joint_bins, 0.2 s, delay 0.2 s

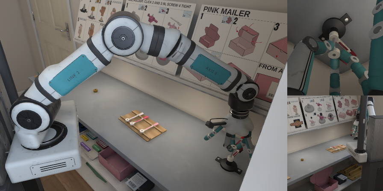R joints 14 44 76 1 54 -37, 709 -159 100, 10 -1 -99, 92 38 9, 17, tips 0 -16 146, 95 -31 143, 8 13 146, -11 14 146, -89 -29 145. Torso joints 607. Base. Camera 203 -615 654, 27 82 -50, 95 -31 1

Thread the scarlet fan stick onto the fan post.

128 128 128 128 128 128 4 128 128 128 128 128 128 128 128 128 128 128 128 128 128 128 128 128 128 128
